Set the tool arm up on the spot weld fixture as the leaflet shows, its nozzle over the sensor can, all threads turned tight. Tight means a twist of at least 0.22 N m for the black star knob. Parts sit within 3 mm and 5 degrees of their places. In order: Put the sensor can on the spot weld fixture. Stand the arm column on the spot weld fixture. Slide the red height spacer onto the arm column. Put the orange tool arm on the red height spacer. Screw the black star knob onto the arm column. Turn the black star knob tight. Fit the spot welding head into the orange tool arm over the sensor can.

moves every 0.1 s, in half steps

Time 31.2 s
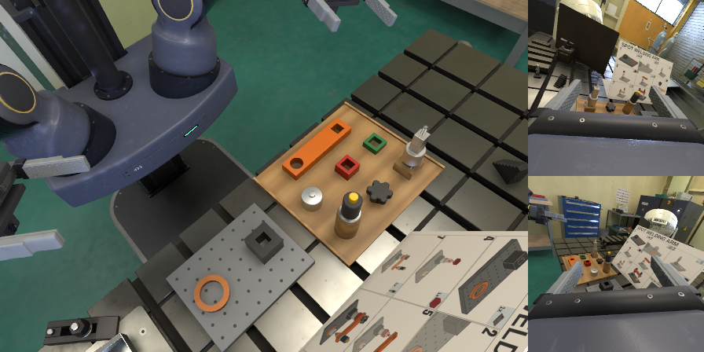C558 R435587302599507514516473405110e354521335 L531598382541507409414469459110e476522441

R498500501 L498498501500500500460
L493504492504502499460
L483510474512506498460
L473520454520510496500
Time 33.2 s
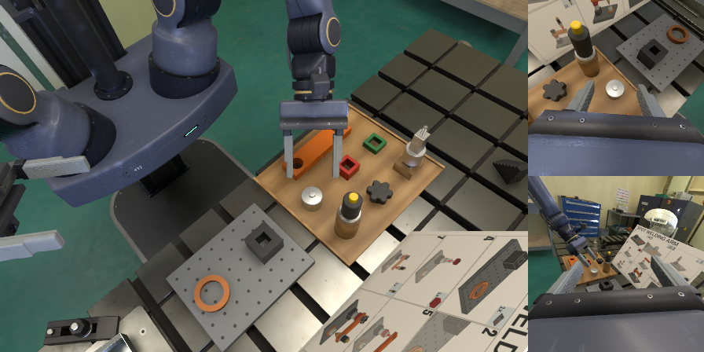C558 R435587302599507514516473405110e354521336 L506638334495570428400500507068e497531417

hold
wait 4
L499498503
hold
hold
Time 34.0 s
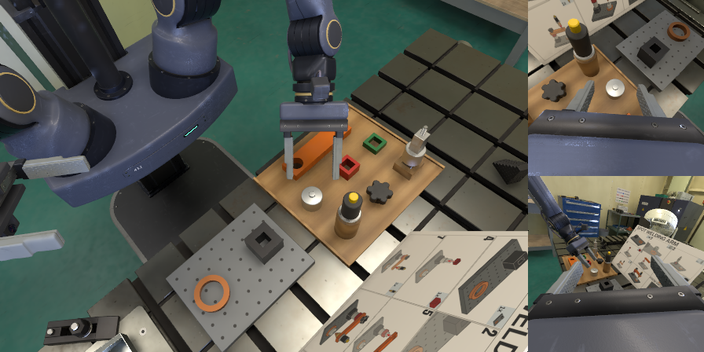C558 R435587302599507514516473405110e354521336 L506638334495570429400500507068e498531416

L498502501
L498518492
L498536486
L498544482
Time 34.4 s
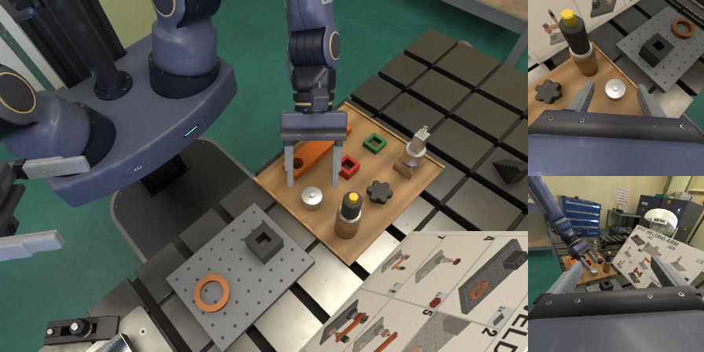C558 R435587302599507514516473405110e354521335 L506644332495570429400500507068e501533413

L496542482500500500484
L498536486
L499526492
L499514496
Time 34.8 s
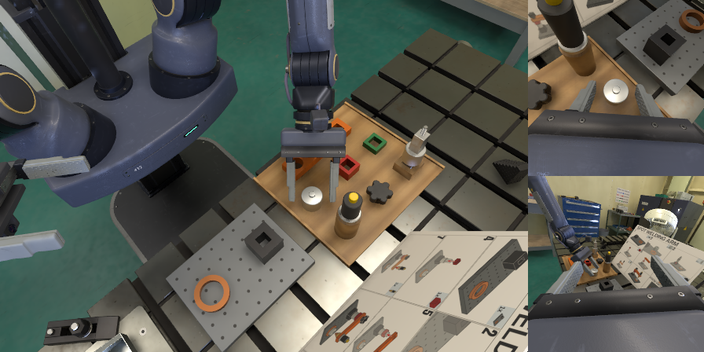C558 R435587302599507514516473405110e354521336 L506651329495571429400500507056e505539405

hold
hold
L498498501500500500460
L498498501500500500460
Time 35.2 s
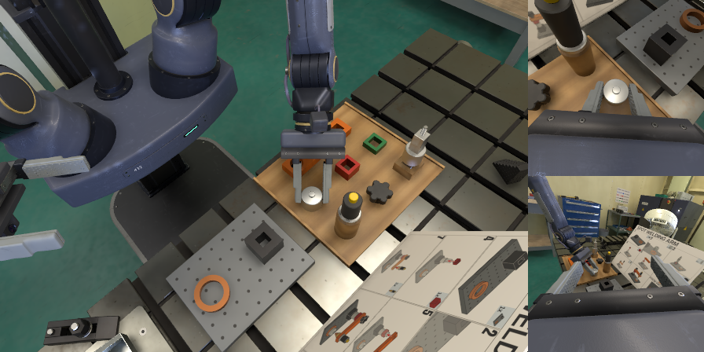C558 R435587302599507514516473405110e354521336 L506651329495571429400500507039e505539404

L498498501500500500461
L501498502
hold
hold
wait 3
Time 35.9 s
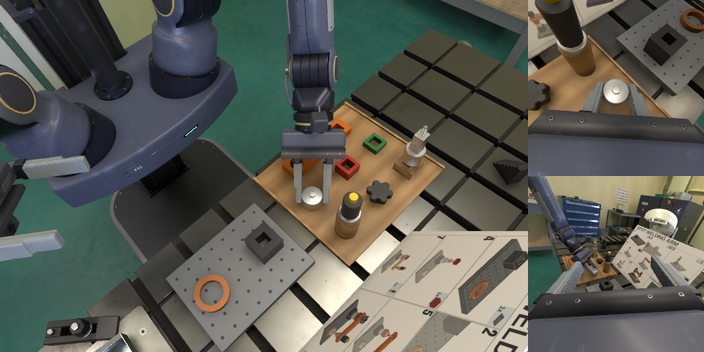C558 R435587302599507514516473405110e354521336 L506651329495571429400500507038e505539405

L492474496498504501500
L484450488498506501500
L465436469500508500500
L444436450500510500500
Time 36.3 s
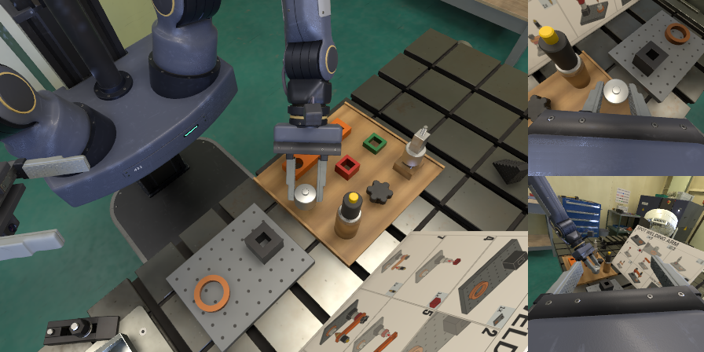C558 R435587302599507514516473405110e354521336 L501641325491570429401500512038e502535409

L429444434500512500500
L421458431500512500500
L418472427498510501500
L418480427498510501500
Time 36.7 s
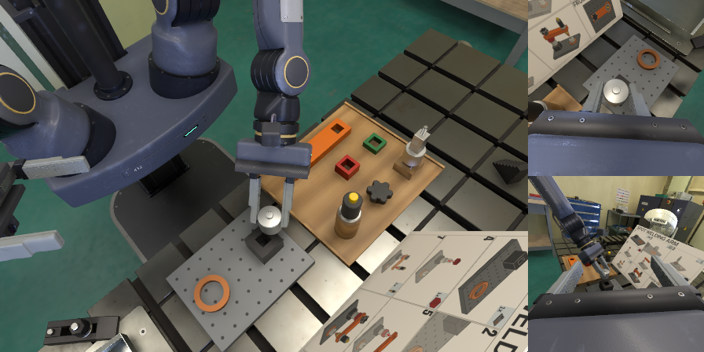C558 R435587302599507514516473405110e354521336 L485634310486570430402500520038e497533403

L416488426500512500500
L418498427500512500500
L421512429500512500500e512540431
L430522438500510500500e536560440
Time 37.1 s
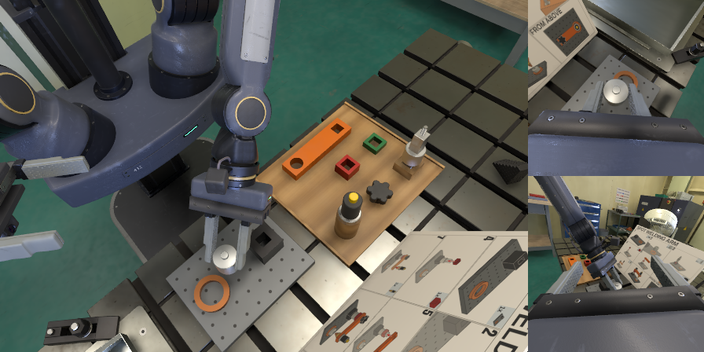C558 R435587302599507514516473405110e354521336 L468635294480571432404500528038e496537390

L446530450498508501500e544570448
L464534465498506501500e539566458
L479532481498504501500e533554473
L489526493498504501500e526542483
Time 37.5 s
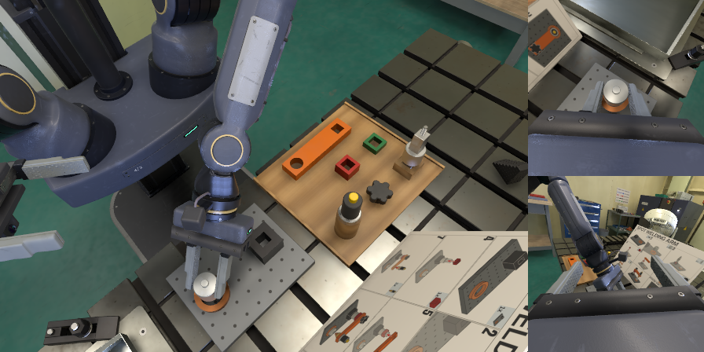C558 R435587302599507514516473405110e354521336 L461642287477570433405500532038e504550380

L497516499e517524493
Le506508498
Le500500500
Le500500500
R501498502 Le500500500
Le500500500
hold
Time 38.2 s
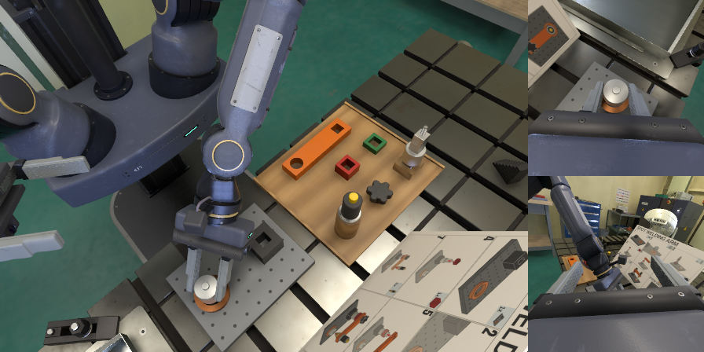C558 R435587302599507514516473405110e354521336 L461644287476570432405500533038e506554380

L501506502
L501512502502500499500
L501514502
L499510503
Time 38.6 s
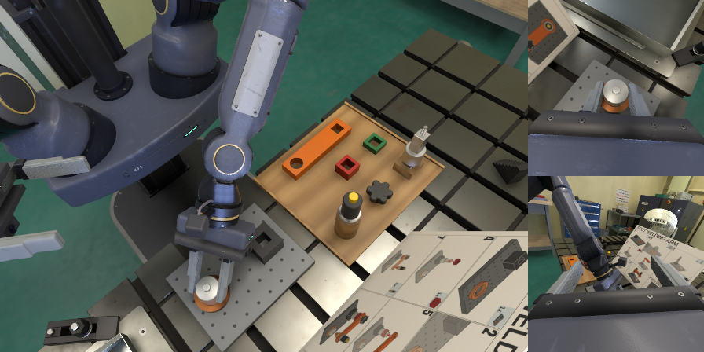C558 R435587302599507514516473405110e354521336 L461646287477571433405500533038e506555378

L499512503
L499512503
L501508502
hold
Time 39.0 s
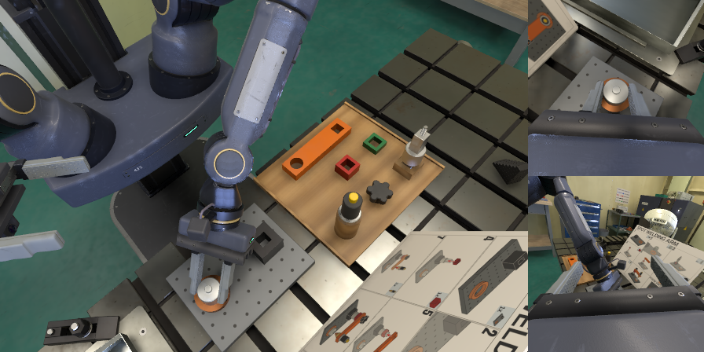C558 R435587302599507514516473405110e354521336 L461648287477571433405500533038e509559378

hold
L499498503500500500521
hold
hold
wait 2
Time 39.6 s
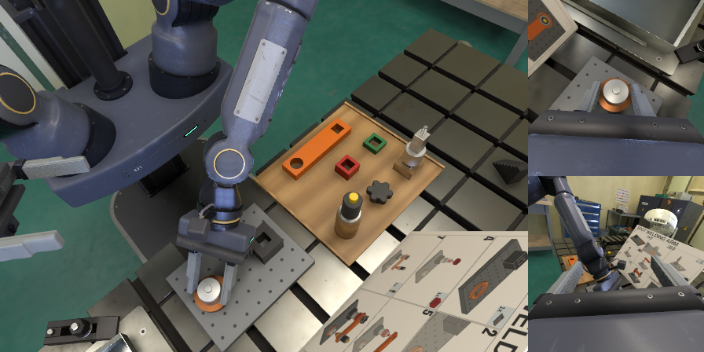C558 R435587302599507514516473405110e354521336 L461648287477571433405500533055e508559378

hold
hold
hold
L503480510
L509458522500496500500
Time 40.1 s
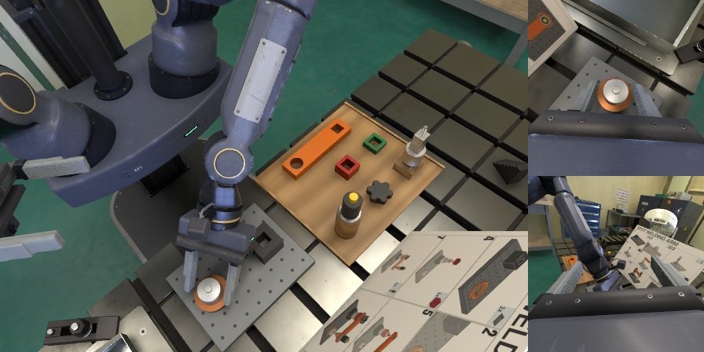C558 R435587302599507514516473405110e354521336 L461647288476571433405499533059e508557379

L527442540504486499500
L547442554508474499505
L564444564508468499500
L575452571508464499500
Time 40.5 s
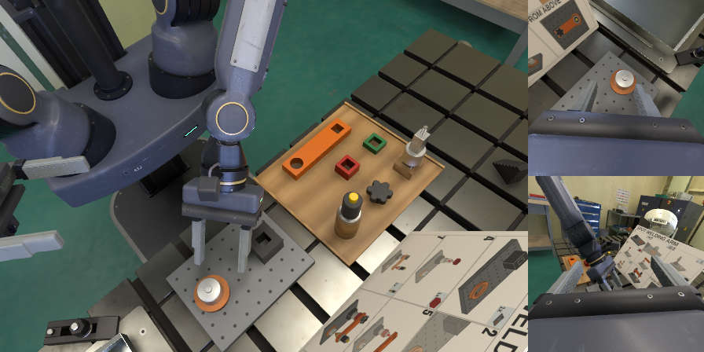C558 R435587302599507514516473405110e354521336 L470635298487573433402499518059e502541391

L582462573508464499500
L582466573508464499500
L584468572506464498500
L586472571504464499500
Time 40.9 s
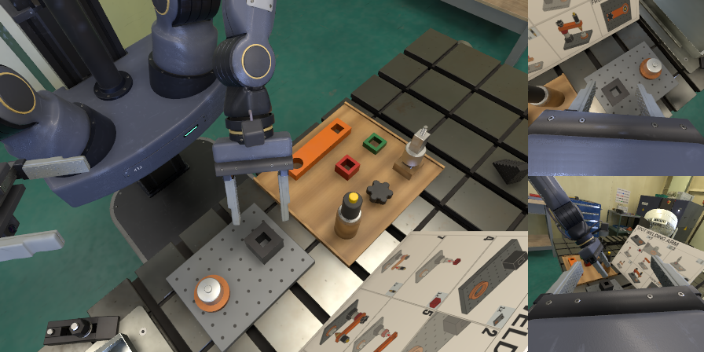C558 R435587302599507514516473405110e354521335 L487628312505577436400499491064e496531408

L588476573504464499500
L588480571503464497500
L591482570501464497500
L591484570499464498500
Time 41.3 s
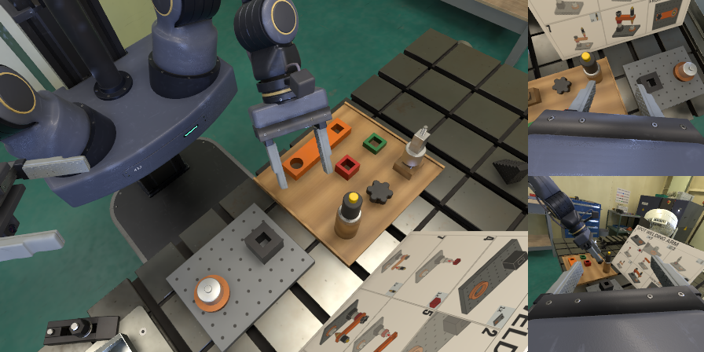C558 R435587302599507514516473405110e354521335 L505623327522577440406500466064e491527421

L595488568499464496500
L593492567498464494500
L596498566496464495500
L597506562494464495500
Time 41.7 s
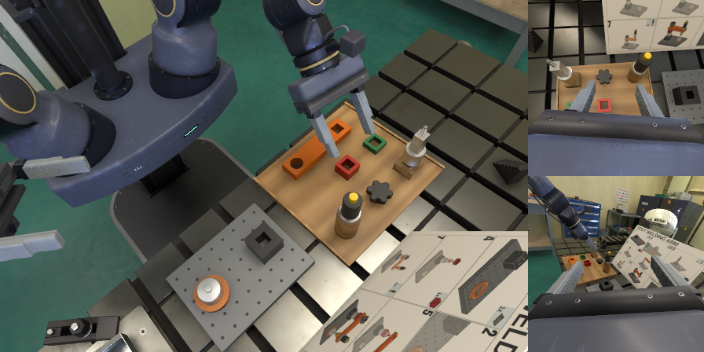C558 R435587302599507514516473405110e354521335 L525622341538576447418501443064e487525428

L599516553494464495500
L594528544494466495500
L580538527494470494500
L563542514494474494500
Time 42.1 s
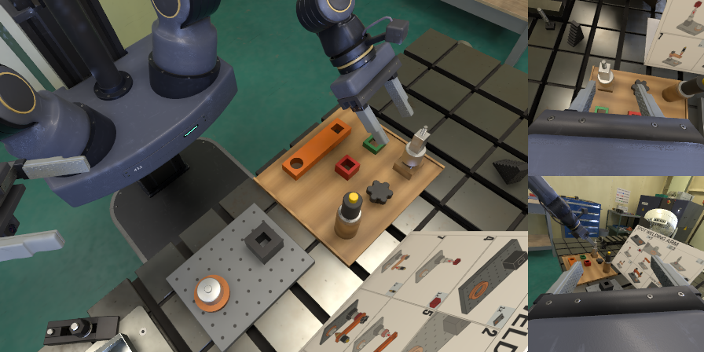C558 R435587302599507514516473405110e354521335 L545628350552572455434501425064e494528426

L540534502494482495500
L520524498497488497500
L508512498497494499500
hold
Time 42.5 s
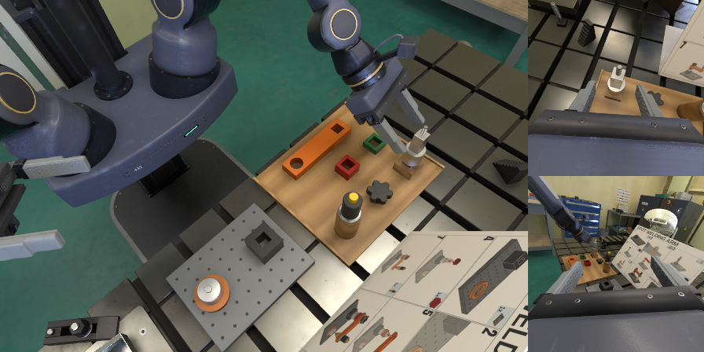C558 R435587302599507514516473405110e354521336 L551634350558570458442500419064e502533423

hold
hold
hold
L506518494
L517536486
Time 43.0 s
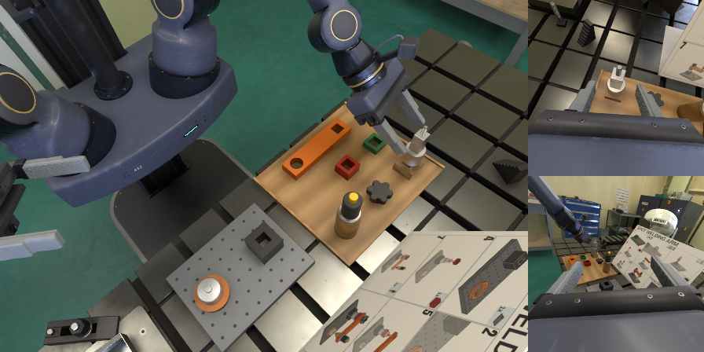C558 R435587302599507514516473405110e354521336 L551635349558570458442500419064e503534423

L520546483
L519540486499500498485
L515532489
L512524492
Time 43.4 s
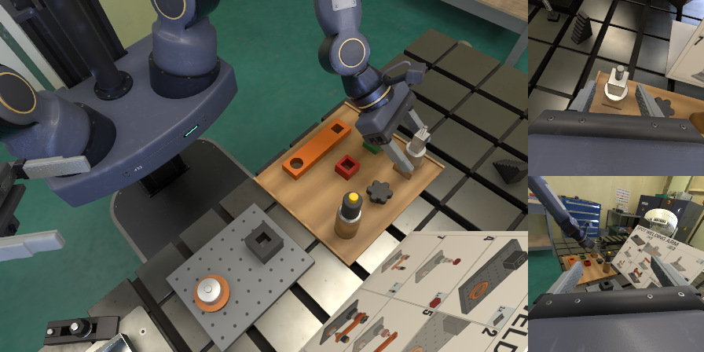C558 R435587302599507514516473405110e354521336 L555644346559570458442500419064e511542419

L505512496
L500504500
hold
L498498501500500500460
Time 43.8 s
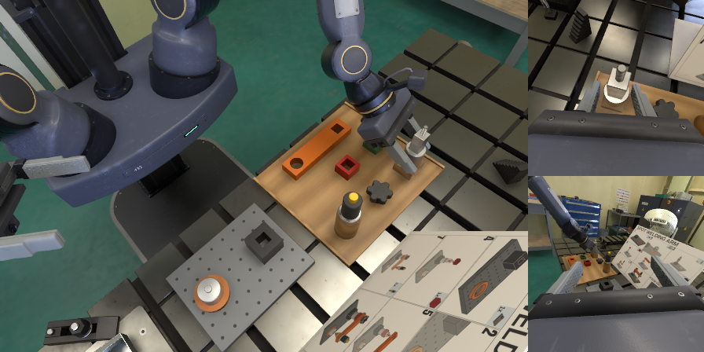C558 R435587302599507514516473405110e354521336 L556646346559569458442500419049e513544418

L498498501500500500460
L498498501500500500465
hold
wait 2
L498476501
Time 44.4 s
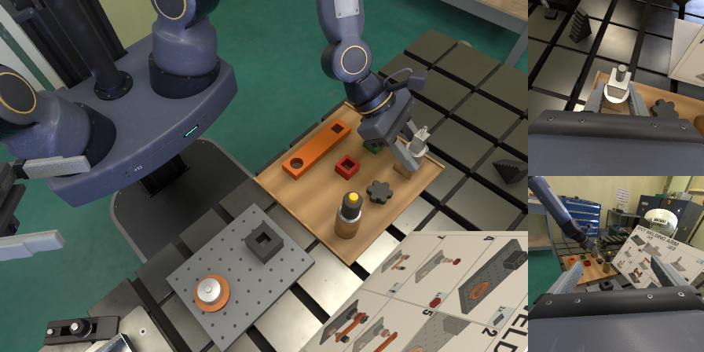C558 R435587302599507514516473405110e354521336 L556646346559569458442500419035e512544418

L496452501
L485438499
L466444492
L438450482
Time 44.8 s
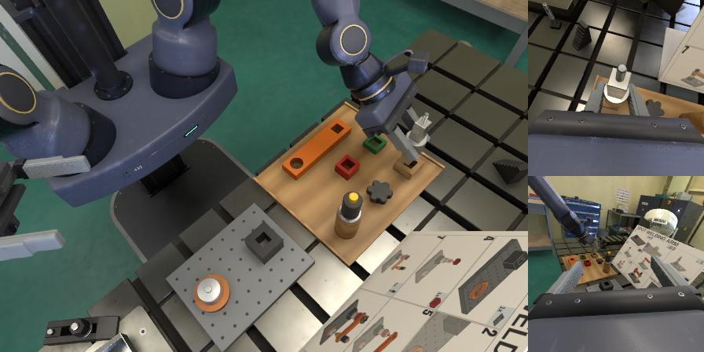C558 R435587302599507514516473405110e354521336 L553635345559569458442500419035e505536419

L412458473
L397468466
L397476461
L396480455e490496468
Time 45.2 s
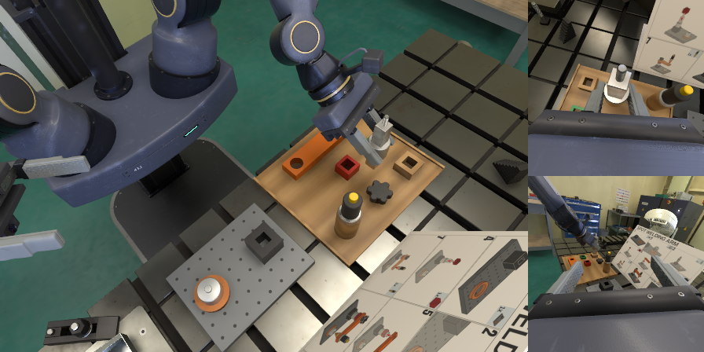C558 R435587302599507514516473405110e354521336 L534629338559569458442501419035e498531416

L396484451
L398490450
L399492446
L402494441
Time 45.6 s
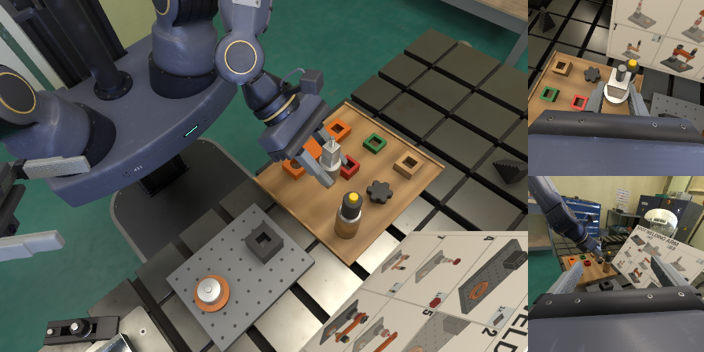C558 R435587302599507514516473405110e354521336 L513626327559569458442501419035e496532406

L405498438
L412504440
L418508440497500499500
L436514449
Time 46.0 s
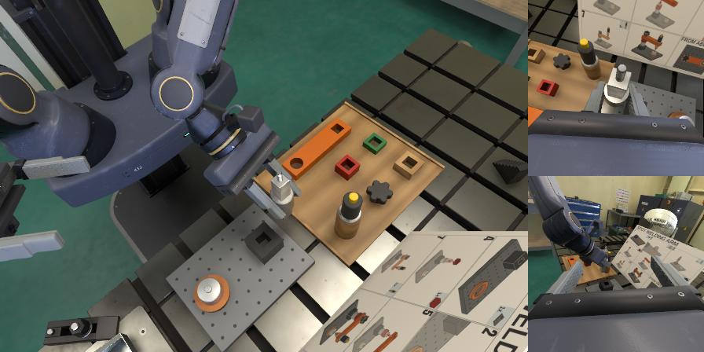C558 R435587302599507514516473405110e354521336 L494627314559569458442501419035e492536388

L449520459
L469524474
L483522486
L492512496
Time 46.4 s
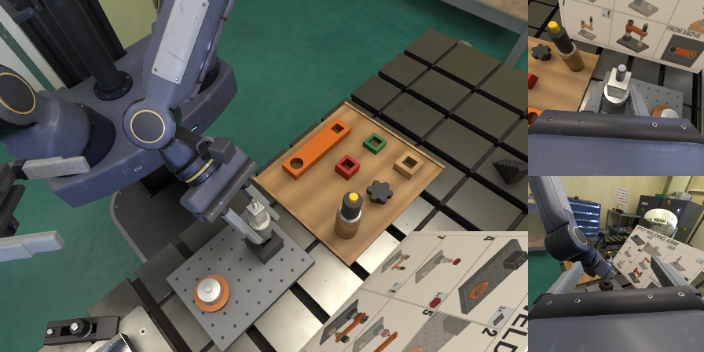C558 R435587302599507514516473405110e354521336 L486632308559569458442500419035e489540378

L497502499
hold
hold
L501504504
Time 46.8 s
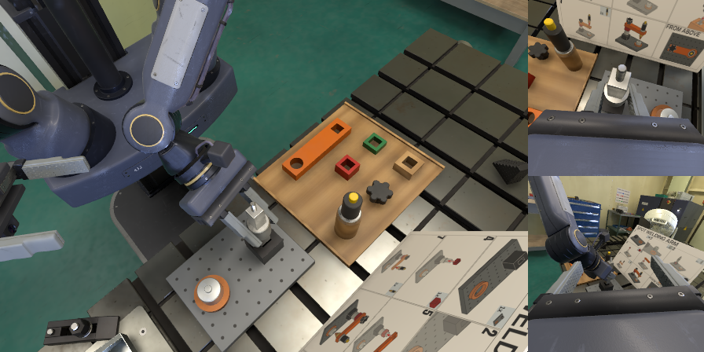C558 R435587302599507514516473405110e354521336 L486633307559569458442500419035e489541377

L501508504
L501510504
L501508502
L501508502
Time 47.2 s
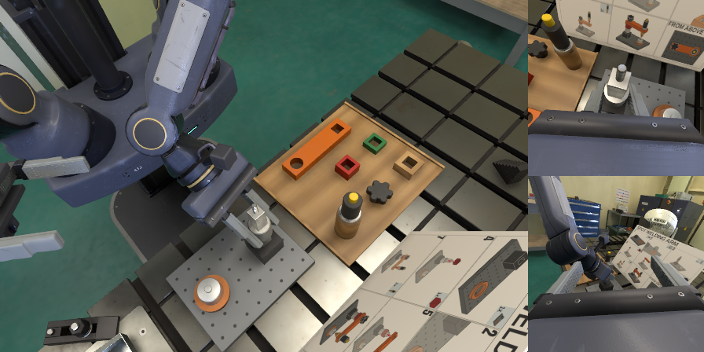C558 R435587302599507514516473405110e354521336 L486635307559569458442500419035e489542376

L499508503
L501506502
hold
hold
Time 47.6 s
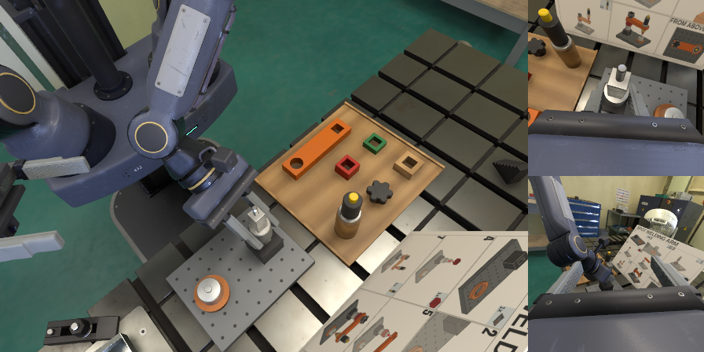C558 R435587302599507514516473405110e354521335 L486636307559569458442500419035e489542375

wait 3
L503496501
hold
hold
L501512502
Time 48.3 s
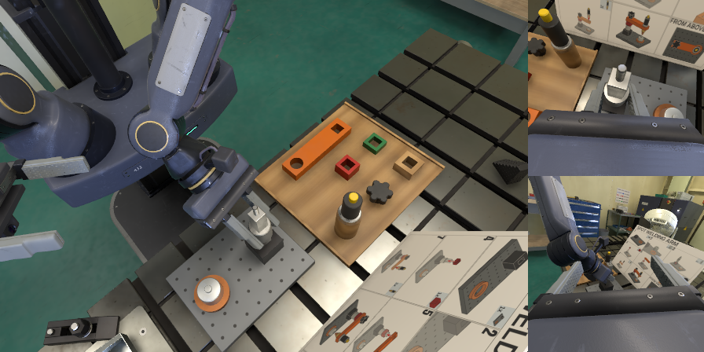C558 R435587302599507514516473405110e354521336 L486636307559569458442500419035e490542376

L501528502
L503536501
L503530501500500500521
L503516501
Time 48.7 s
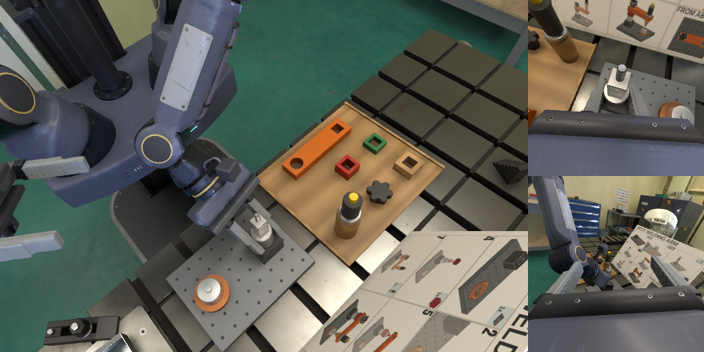C558 R435587302599507514516473405110e354521336 L486643307559569458442500419035e490546372

hold
hold
hold
hold
hold
